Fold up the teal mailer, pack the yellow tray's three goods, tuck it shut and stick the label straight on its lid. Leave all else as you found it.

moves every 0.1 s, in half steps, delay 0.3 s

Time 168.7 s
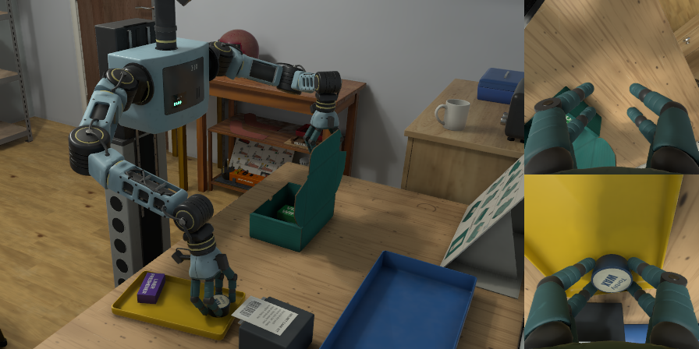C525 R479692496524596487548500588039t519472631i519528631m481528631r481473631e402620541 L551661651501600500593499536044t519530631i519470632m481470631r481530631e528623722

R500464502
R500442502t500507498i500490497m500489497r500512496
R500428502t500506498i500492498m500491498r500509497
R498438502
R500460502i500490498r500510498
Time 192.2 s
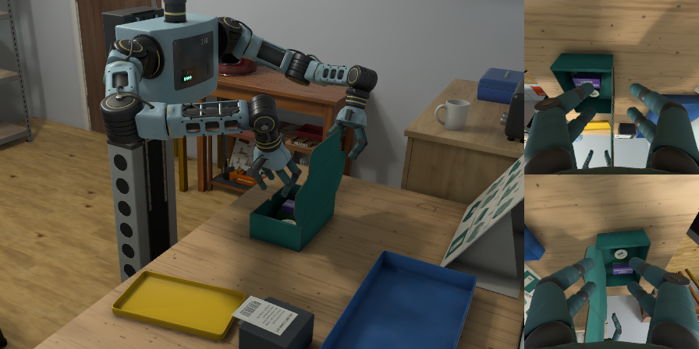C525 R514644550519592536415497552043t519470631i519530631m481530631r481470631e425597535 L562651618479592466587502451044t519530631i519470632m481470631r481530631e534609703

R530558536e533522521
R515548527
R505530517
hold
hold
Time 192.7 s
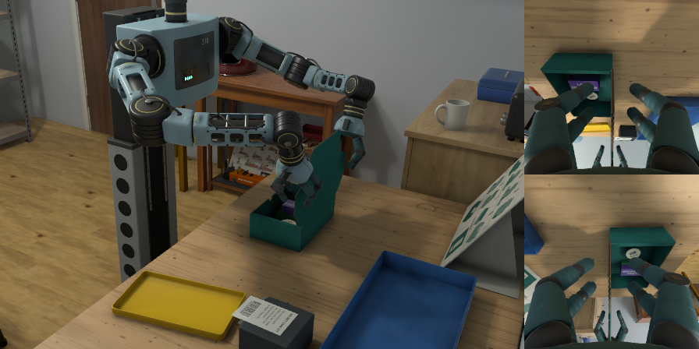C525 R526653553518591537412498548043t519470631i519530631m481530631r481470631e439600540 L561656616479591465587502452044t519530631i519470632m481470631r481530631e533611701

hold
hold
hold
hold
R499498504
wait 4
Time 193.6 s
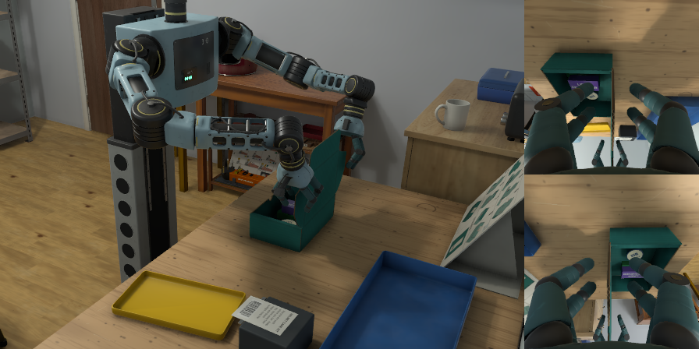C525 R526656554519591536412499548043t519470631i519530631m481530631r481470631e440602541 L561656616479591465587502452044t519530631i519470632m481470631r481530631e533611701

Rt500505500i500495500m500495500r500505500 Lt500495500i500506500m500505500r500495500
hold
Ri500495500m500495500r500505500 Lt500495500i500506500m500506500r500495500
Rt500504500i500495500m500495500r500505500 Lt500494500i500506500m500506500r500495500
Rt500504500i500495500m500495500r500505500 Lt500494500i500507500m500506500r500495500
Rt500504500i500495500m500495500r500505500 Lt500494500i500506500m500506500r500495500
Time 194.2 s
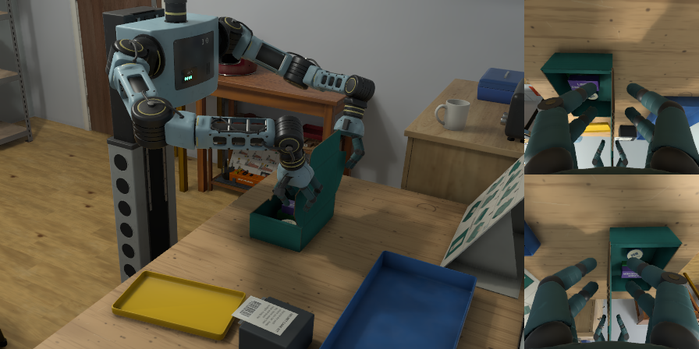C525 R527656555519591536412499548036t519474631i519526631m481526631r481474631e440602541 L561656616479591465587502452036t519526631i519474632m481474631r481526631e533611701

Rt500504500i500495500m500495500r500505500 Lt500494500i500507500m500506500r500495500
Rt500504500i500495500m500495500r500505500 Lt500494500i500507500m500506500r500495500
Rt500504500i500495500m500495500r500505500 Lt500494500i500507499m500506500r500495500
Rt500504500i500495500m500495500r500505500 Lt500494500i500507499m500506500r500495500
Rt500504500i500495500m500495500r500505500 Lt500494500i500506500m500506500r500495500
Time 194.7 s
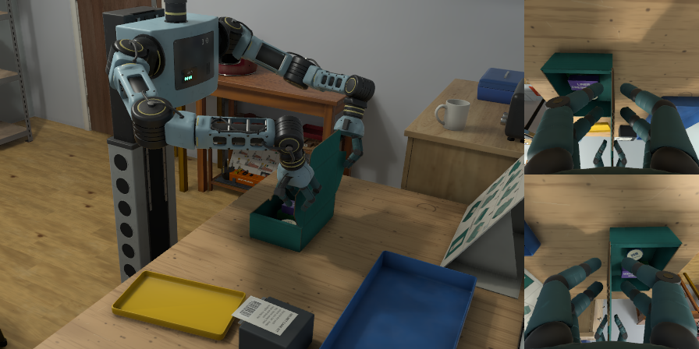C525 R527656555519591536412499548023t519480631i519520631m481519631r481481631e440602541 L561656616479591465587502452018t519517631i519483632m481482631r481519631e533611701

Rt500504500i500495500m500495500r500505500 Lt500494500i500505500m500506500r500495500
Rt500504500i500495500m500495500r500505500 Lt500494500i500505500m500506500r500495500
Rt500504500i500495500m500495500r500505500 Lt500497500i500505500m500506500r500495500
Rt500504500i500495500m500495500r500505500 Lt500500499i500501499m500502499r500495500
Rt500504500i500495500m500495500r500499500 Li500500499m500501499r500495500
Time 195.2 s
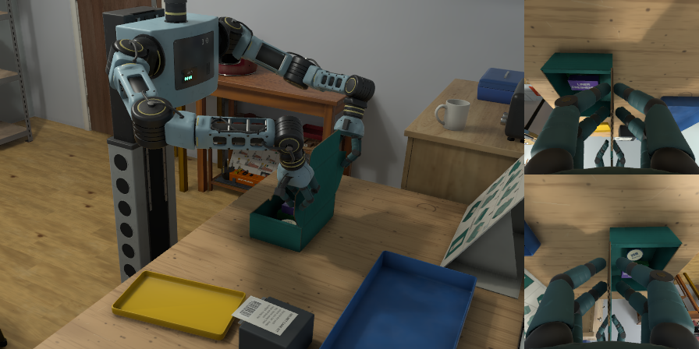C525 R527656555519591536412499548010t519486631i519512631m481512631r481488631e440602541 L561656616479591465587502452001t519509632i519491631m481490631r481512631e533611701

Rt500504500i500495500m500495500r500498500 Lt500496498i500504498m500504498r500499499
Rt500504501i500500499m500499500 Lt500492497i500511496m500510496r500494497
Rt500503498i500494497m500494497r500507497 Lt500489496i500517493m500516493r500488494
Rt500507496i500488494m500489494r500514495 Lt500488495i500519491m500518491r500484492
Rt500509494i500482491m500484491r500518492 Lt500488495i500518491
